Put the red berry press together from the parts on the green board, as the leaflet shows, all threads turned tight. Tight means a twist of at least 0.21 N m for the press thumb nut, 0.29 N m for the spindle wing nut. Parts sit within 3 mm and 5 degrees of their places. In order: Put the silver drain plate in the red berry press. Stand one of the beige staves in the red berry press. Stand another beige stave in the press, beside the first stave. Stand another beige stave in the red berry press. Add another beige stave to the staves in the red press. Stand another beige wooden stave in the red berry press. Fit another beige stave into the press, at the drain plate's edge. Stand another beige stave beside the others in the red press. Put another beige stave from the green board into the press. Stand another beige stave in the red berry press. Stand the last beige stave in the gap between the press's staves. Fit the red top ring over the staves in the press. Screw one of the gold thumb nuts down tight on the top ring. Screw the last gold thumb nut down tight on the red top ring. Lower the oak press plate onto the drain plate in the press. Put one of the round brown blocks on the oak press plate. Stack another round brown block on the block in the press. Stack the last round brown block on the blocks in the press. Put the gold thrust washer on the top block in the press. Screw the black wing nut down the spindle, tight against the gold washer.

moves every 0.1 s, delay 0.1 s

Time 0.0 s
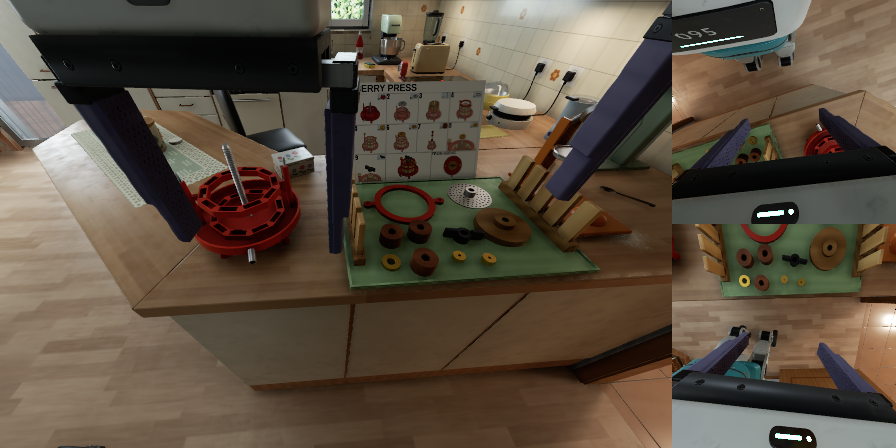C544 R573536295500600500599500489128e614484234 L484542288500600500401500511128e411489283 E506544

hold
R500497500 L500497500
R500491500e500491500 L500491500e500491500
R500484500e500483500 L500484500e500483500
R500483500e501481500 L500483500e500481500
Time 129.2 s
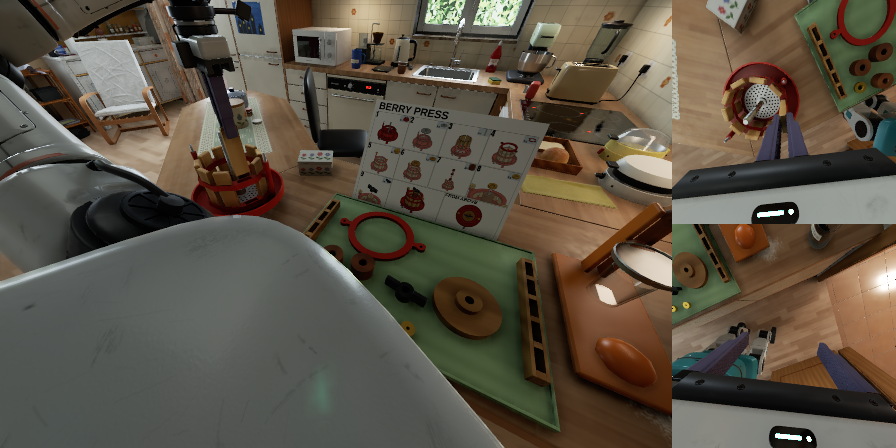C544 R593535205500600500553500415128e571488136 L443558380500600500565500424011e404512320 E558544

L500515500
L500517500
L500522500
L500529500
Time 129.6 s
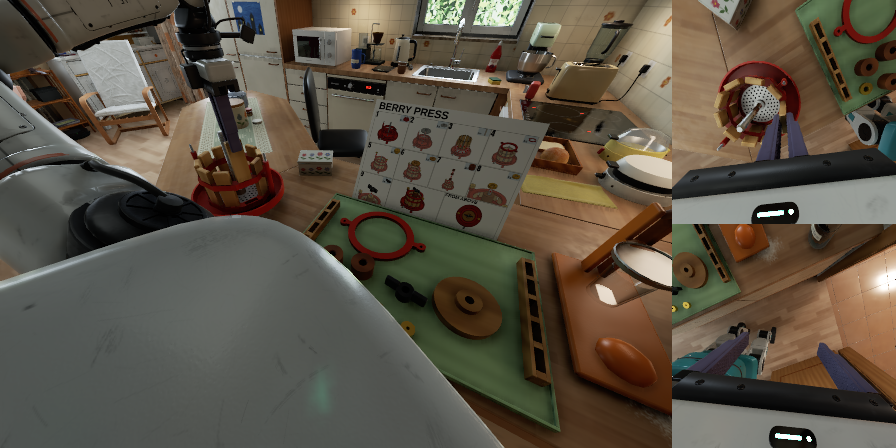C544 R593535205500600500553500415128e571488136 L443566380500600500565500424011e403512318 E558544

L500532500
L500527500
L500520500
L500515500
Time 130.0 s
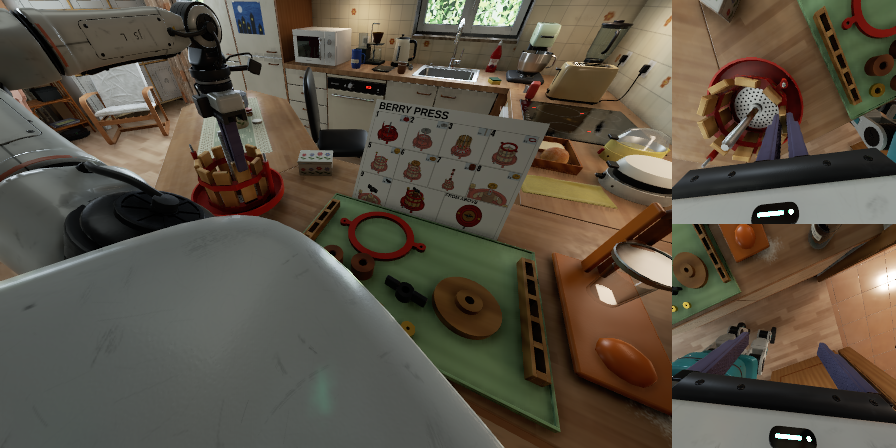C544 R593535205500600500553500415128e571488136 L443578380500600500565500424011e402514317 E558544

L500512500500500500510
L500507500500500500508
hold
hold
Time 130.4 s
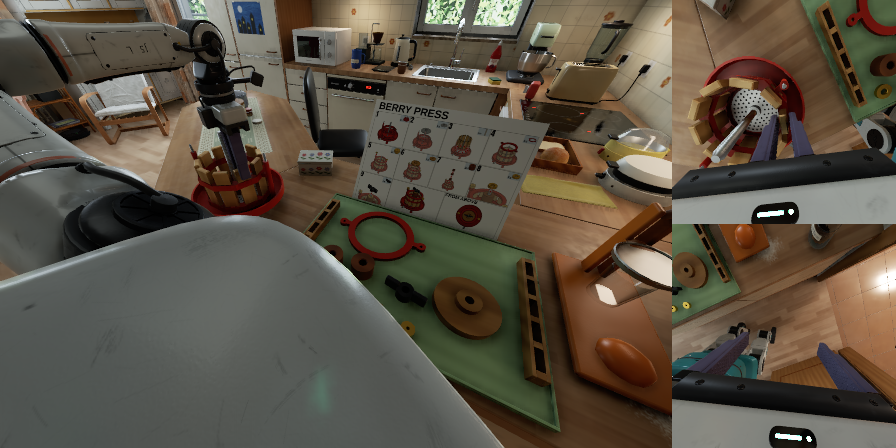C544 R593535205500600500553500415128e571488136 L443582380500600500565500424021e402514317 E558544

hold
hold
hold
hold
L500491500
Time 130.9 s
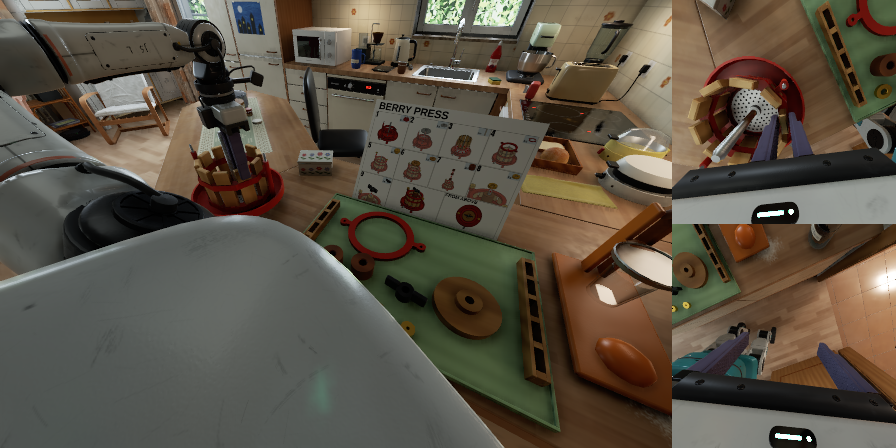C544 R593535205500600500553500415128e571488136 L443582380500600500565500424019e402514317 E558544

L501482500
L505479498500502500500
L511482496500504500500
L523492493500508500500
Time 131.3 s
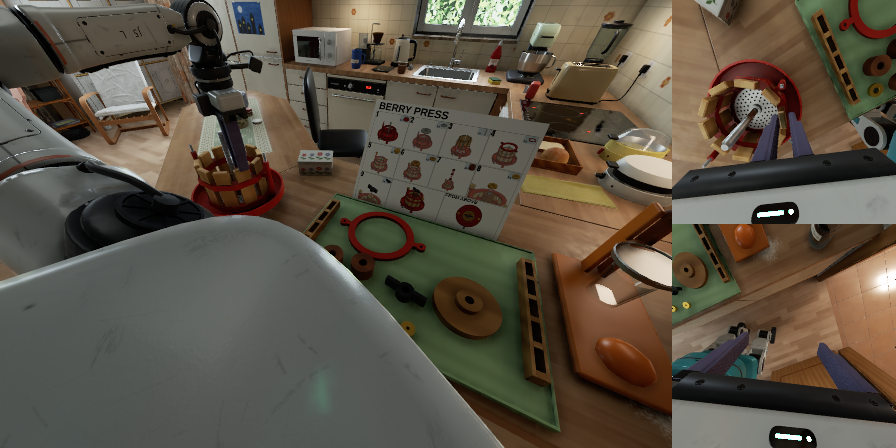C544 R593535205500600500553500415128e571488136 L444575379500600500563500422019e402513317 E558544

L534503491500512500506
L542513490500514500500e508510518
L546519490500516500511
L548521491500516499500
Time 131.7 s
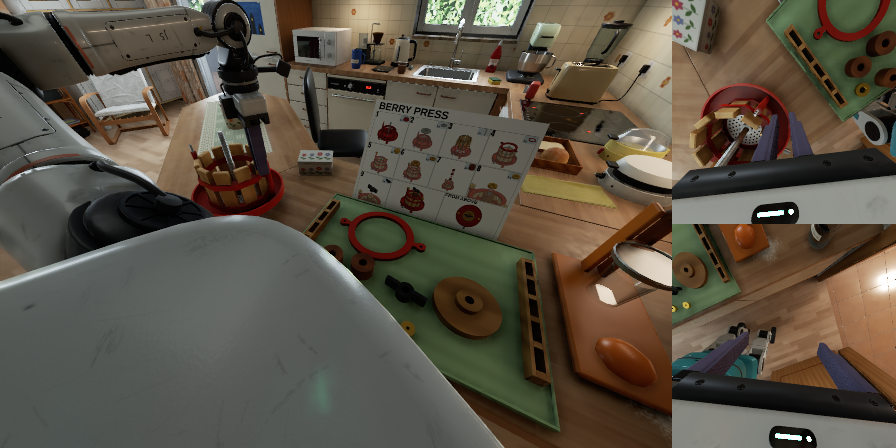C544 R593535205500600500553500415128e571487136 L460577375500600501548501412019e405515322 E558544

L548522492499516499516
L549521494499517500500
L549520495500517500503
L549519497500517499500
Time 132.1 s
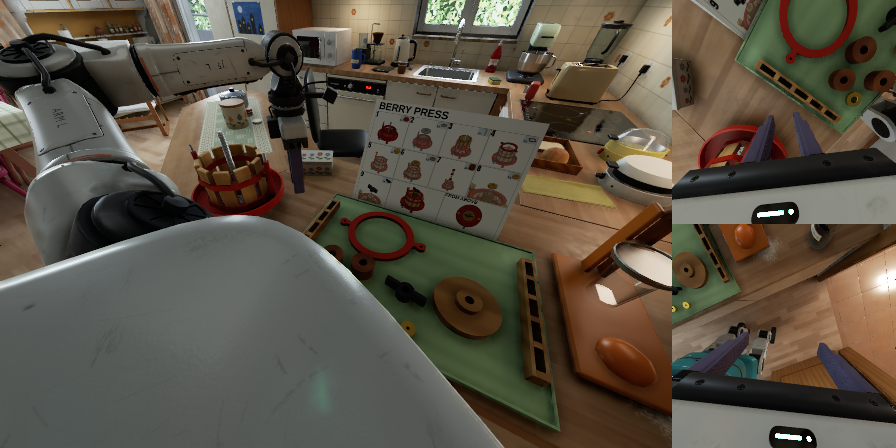C544 R593535205500600500553500415128e571487136 L481587372499600500524500403038e414522335 E558544

L549519499500517499500
L549519501500517499500
L549519502500517500500
L550519503501516500500e549537518
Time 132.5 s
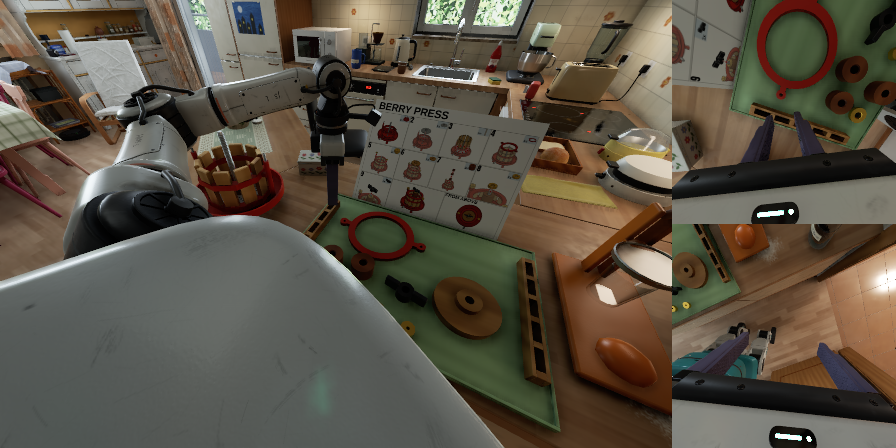C544 R593535205500600500553500415128e571487136 L503595371500600499498499400038e430539348 E558544

L550519505501516499500
L549519507501517499500
L547521508500517500500
L545520509501515500500
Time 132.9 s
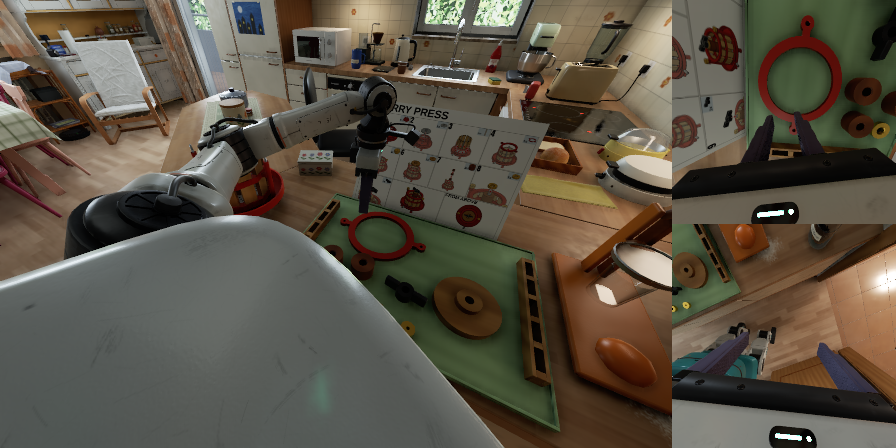C544 R593535205500600500553500415128e571488136 L524604373500600499473499404038e451554354 E558544

L540519509501513499500
L530515508501510499500
L519510507501507499500
L509505504
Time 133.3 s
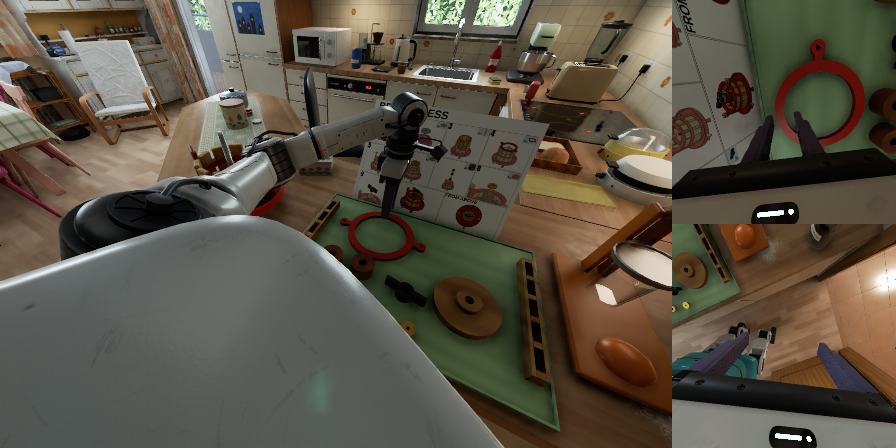C544 R593535205500600500553500415128e571488136 L540611376499600499456499410038e469559354 E558544

hold
hold
L499500501500500500500
hold
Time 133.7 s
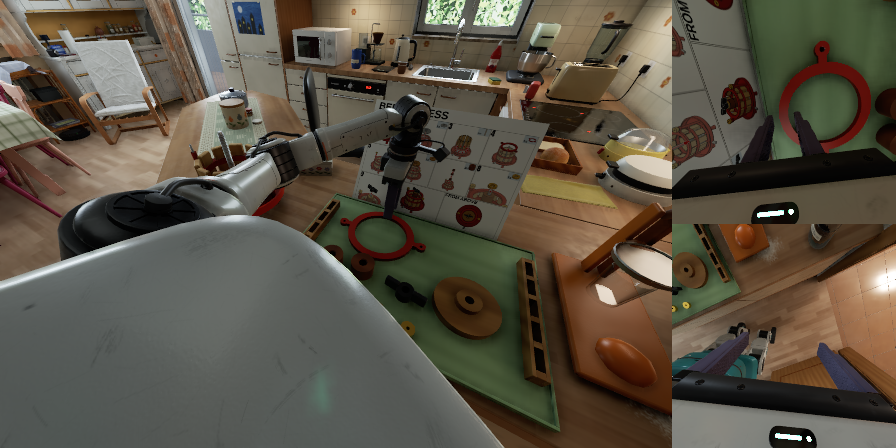C544 R593535205500600500553500415128e571488136 L541612377500600500455500411038e471559354 E558544

L500500500
L500501500500500500497
L500505500500500500497
L501511499
L501512499
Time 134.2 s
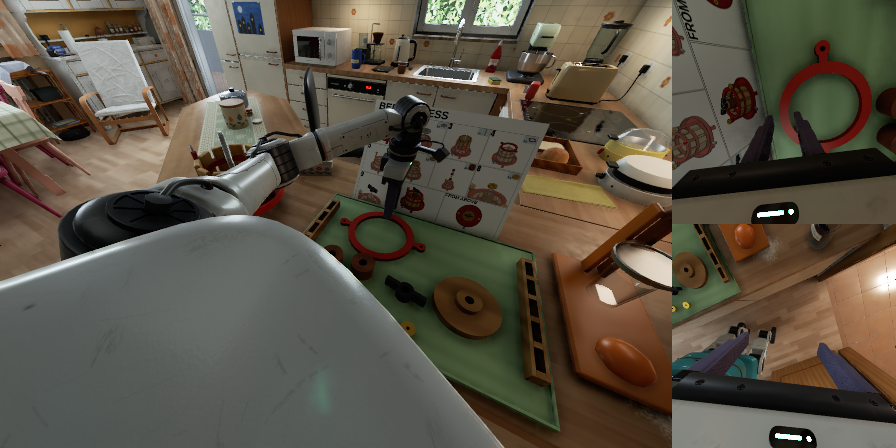C544 R593535205500600500553500415128e571488136 L541613377500600500455500411038e471560354 E558544

L500510500500500500494
L500506501
hold
hold
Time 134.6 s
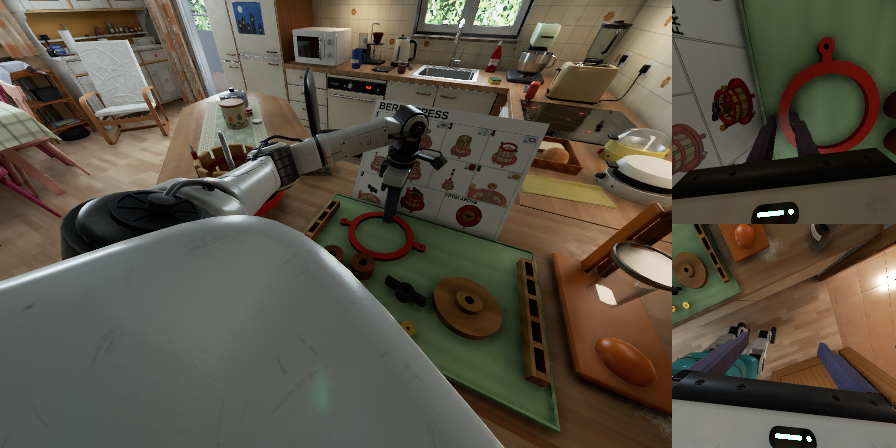C544 R593535205500600500553500415128e571488136 L541617377500600500455499411029e471561353 E558544

L500499500501500500479
hold
L500500500500500500500
hold
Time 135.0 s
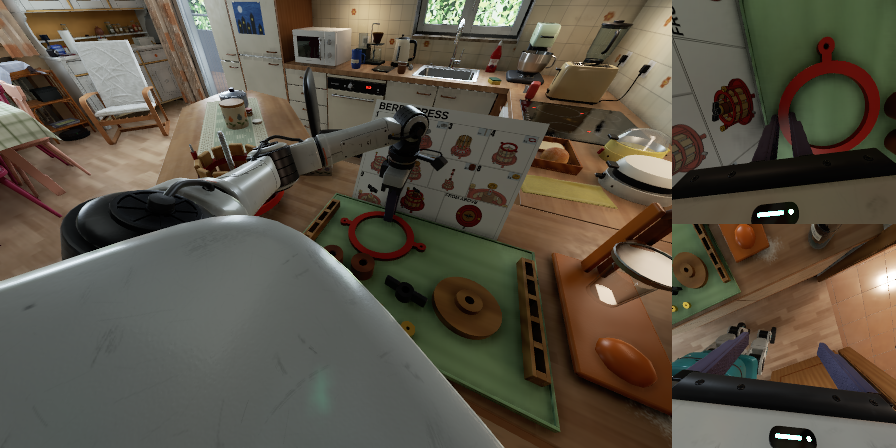C544 R593535205500600500553500415128e571488136 L541617377500600500455500411018e471561353 E558544

hold
hold
L500490500
L500479500
L499471499
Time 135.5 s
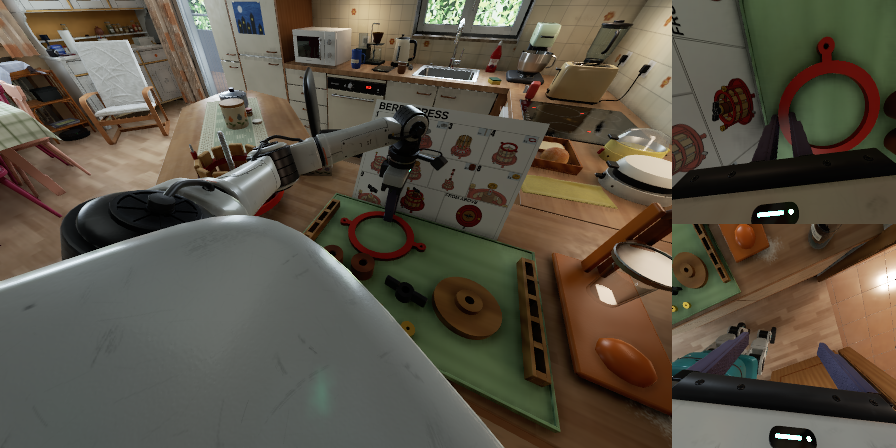C544 R593535205500600500553500415128e571488136 L541616377500600500455500411018e471561353 E558544

L496469498
L486471494e487485504
L474474490499499500500e472480505
L462477487499498500500e460480503
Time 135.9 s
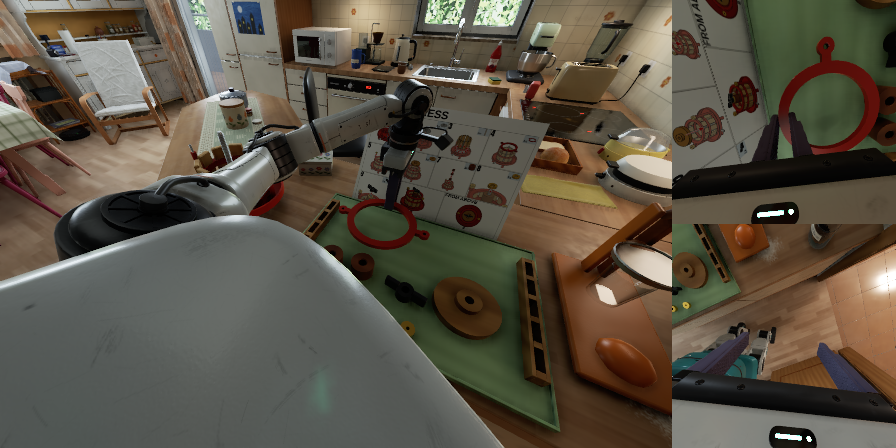C544 R593535205500600500553500415128e570488136 L539603376500600501455501411018e469556355 E558544

L455478485499497500500e453482499
L451479486499497501500e452483495
L450480488498498501500e452482491
L449481492498498501500
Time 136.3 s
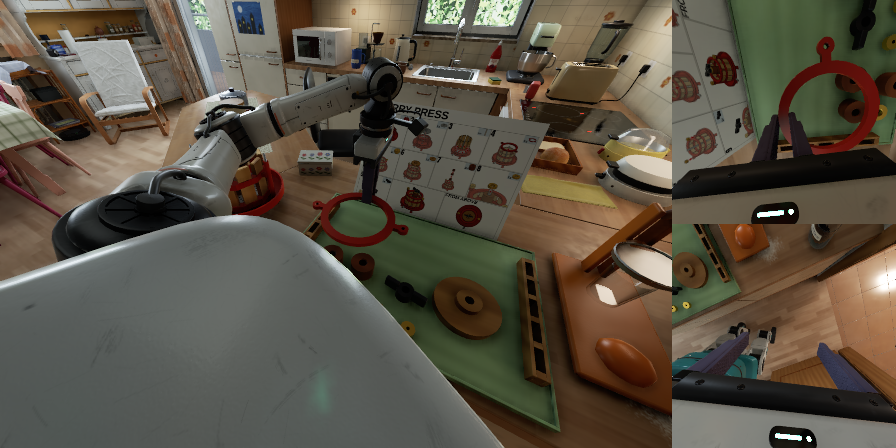C544 R593535205500600500553500415128e571488136 L520594371501600502458502409018e449547355 E558544

L449480495498497501500
L450479498499497501500
L451477502499497501500
L451476506499497501500
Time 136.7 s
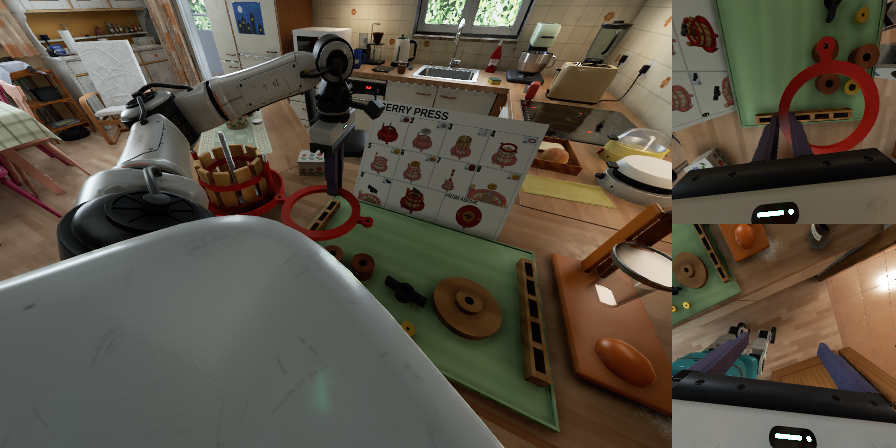C544 R593536205500600500553500415128e571488136 L499586368501600501462501408018e428537348 E558544

L453474510499497501500
L455472513499497500500
L457471516499497500500e483484482
L459471520499497501500e488479484
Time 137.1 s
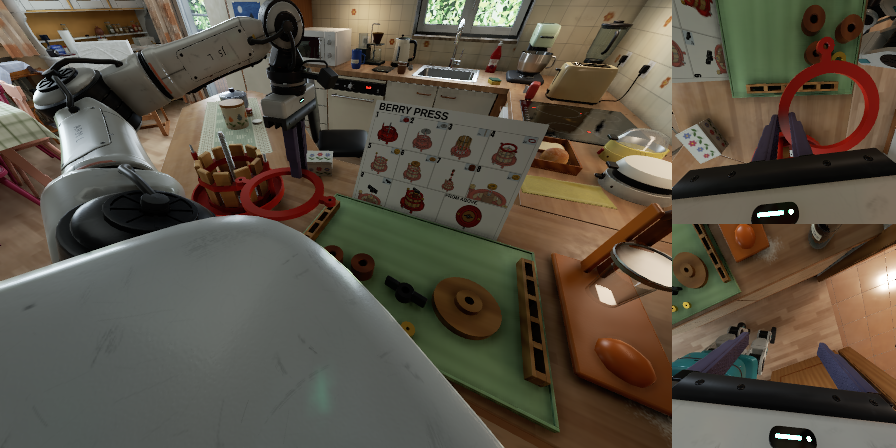C544 R593536205500600500553500415128e571488136 L478574373501600500465501406018e415529337 E558544

L460472522500497501500e493473485
L462474526500497501500e497470486
L463476530500497501500e504469490
L464481534500497500500e509470495
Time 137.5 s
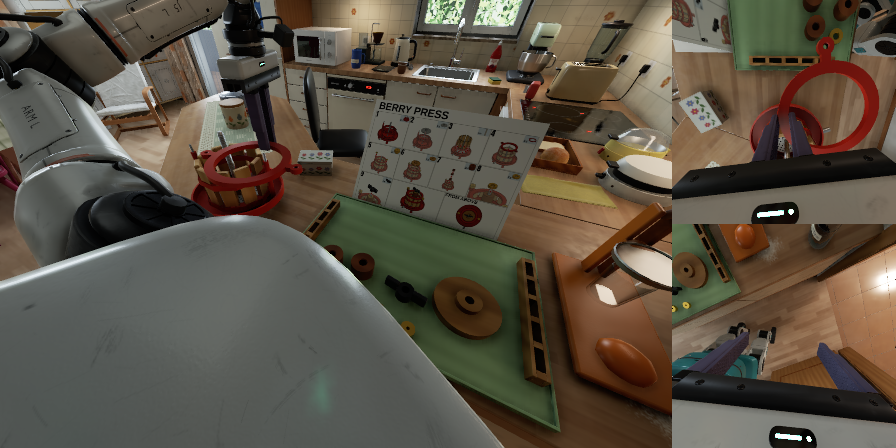C544 R593535205500600500553500415128e571488136 L461562383500600500469500405018e411517331 E558544

L464488537500497500500e514473499
L466498540501497501500e518483508
L469508541e519501517
L474519537501498501500e516513521
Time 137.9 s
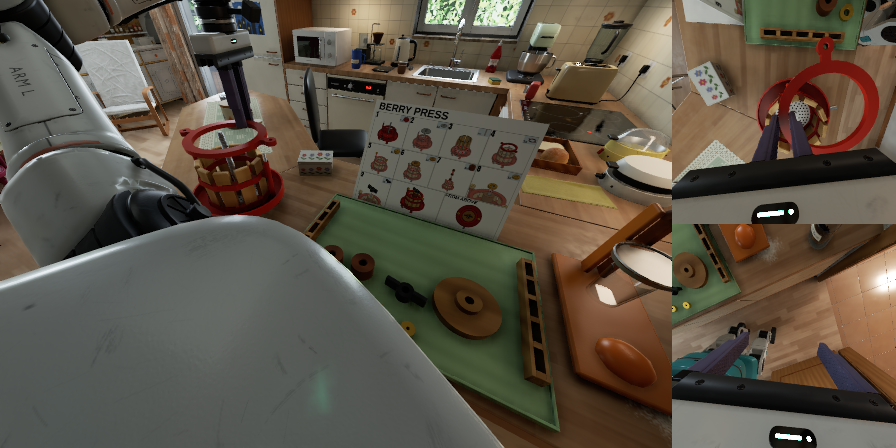C544 R593535205500600500553500415128e571488136 L445557399501600499473500404018e417507331 E558544

L479527532500497501500e515517519
L485524522e512513515
L491518512
L497509505
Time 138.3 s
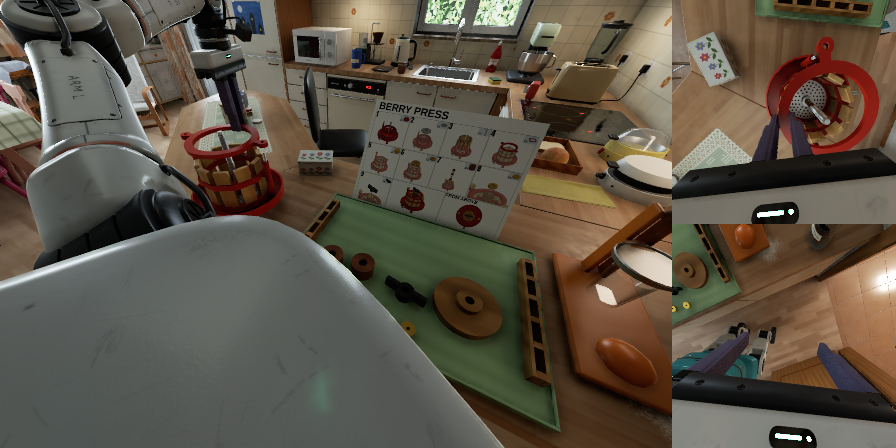C544 R593535205500600500553500415128e571488136 L436566412501600500476500403018e423513339 E558544

L499503501
hold
hold
hold
hold
